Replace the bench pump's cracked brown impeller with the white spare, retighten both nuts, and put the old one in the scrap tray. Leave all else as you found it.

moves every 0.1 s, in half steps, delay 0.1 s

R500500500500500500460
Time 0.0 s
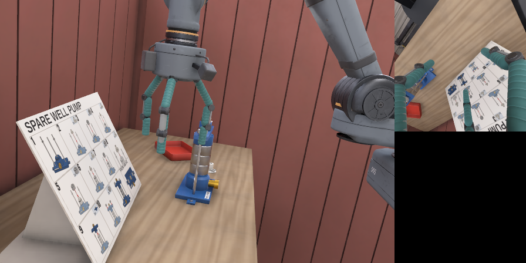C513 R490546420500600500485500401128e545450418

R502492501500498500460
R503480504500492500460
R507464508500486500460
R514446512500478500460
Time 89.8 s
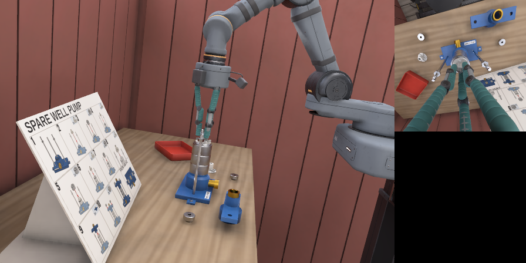C513 R511555493500600500537500407017e560449495

hold
R500484500
R500468500
R500450500
R498436504
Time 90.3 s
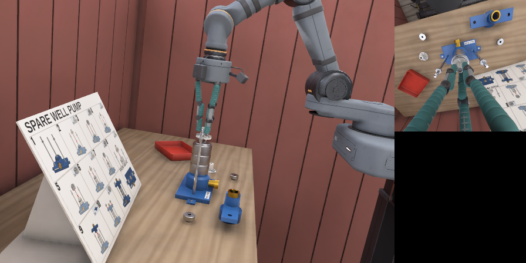C513 R511549493500600500537500407017e563447496

R494432521
R487438543
R478462570
R470490590
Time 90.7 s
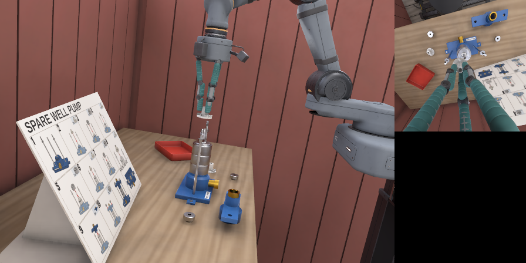C513 R508536502500600500537500407017e565446500

R467510600
R468522598
R471540588
R474558577
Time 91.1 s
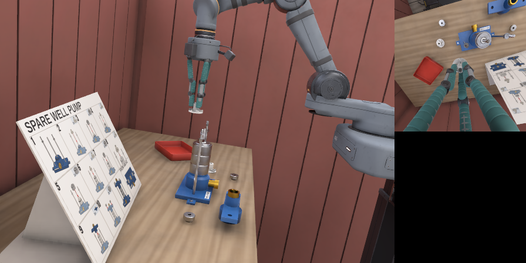C513 R501541523501600499537499407017e557453512

R479574563
R484588550
R487594534
R491598522501502503500
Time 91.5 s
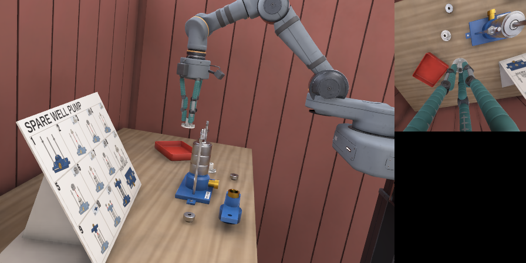C513 R498559535501600500537499407017e549461519

R496602512
R498602504
R500594500
R499580497
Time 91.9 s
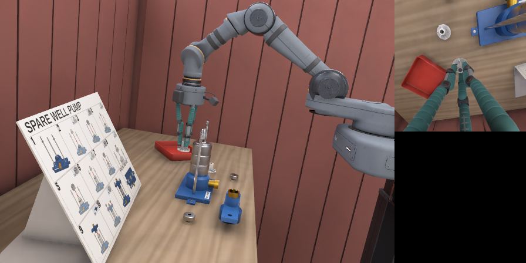C513 R497581537501600500536499407017e541471523

R499558497
R499534497
R501516498
hold
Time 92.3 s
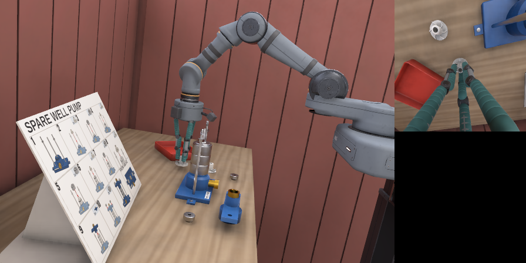C513 R497590537500600500536500407017e538476523

hold
R500512500
R500522500
R500520500
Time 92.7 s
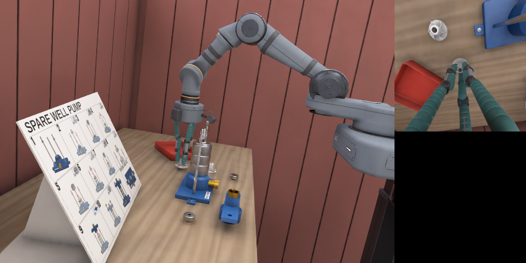C513 R497593536500600500536500407017e537478524

R500512500
hold
hold
hold
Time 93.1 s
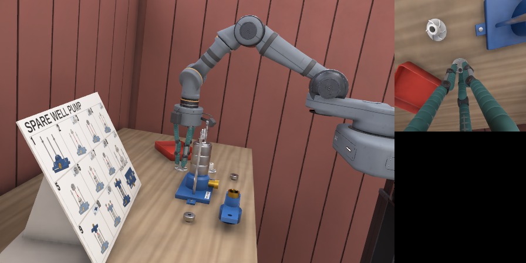C513 R497594536500600500536500407017e537478524

R500500500500500500516
hold
hold
hold
hold
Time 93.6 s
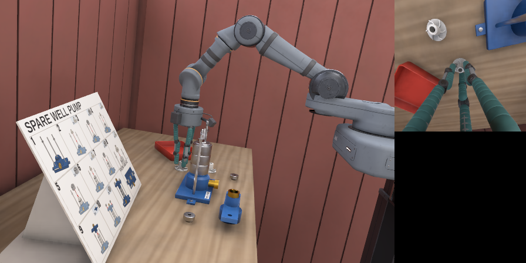C513 R497594536500600500536500407033e537478524

hold
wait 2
R498486499
R498466499
R500440500
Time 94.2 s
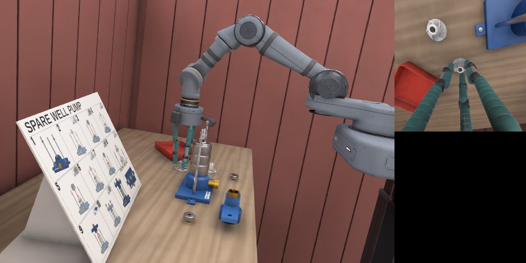C513 R497592536500600500536500407033e538476523

R502420501
R502404501
R501396498
R501392498
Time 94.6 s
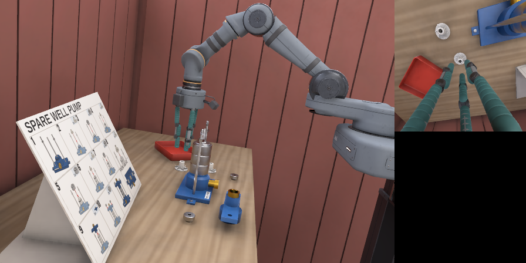C513 R497573537499600500536500407033e545465521

R502392496
R505396487
R508402471499500497540
R517420446
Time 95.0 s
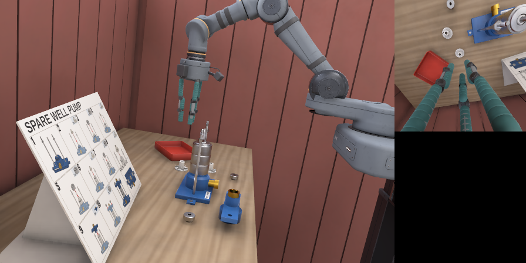C513 R498550534499600500536500407033e553457517

R524444422
R530472405
R534492398
R534500398
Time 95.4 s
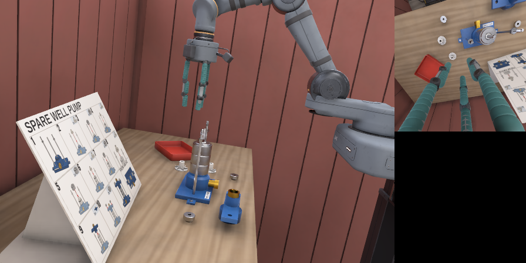C513 R503539517500600500536500407058e561449506

R532504397
R528526413
R521550432500498500500
R512568463
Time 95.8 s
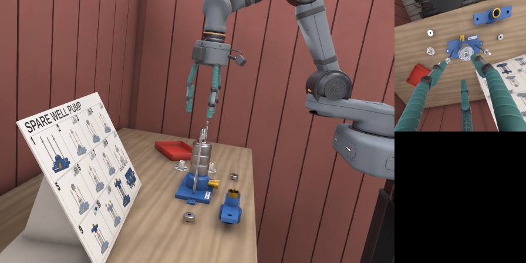C513 R510543496500600500536500407073e564447496

R503578490
R499574502
R499562502
R500544500
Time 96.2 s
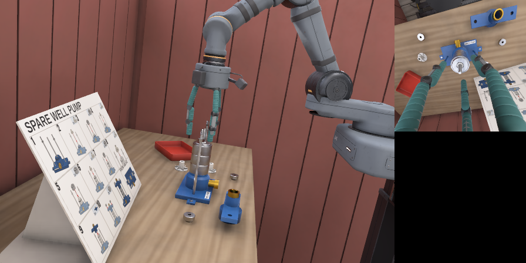C513 R510559493500600500537500407073e557451495

R500528500
R502514501
hold
hold
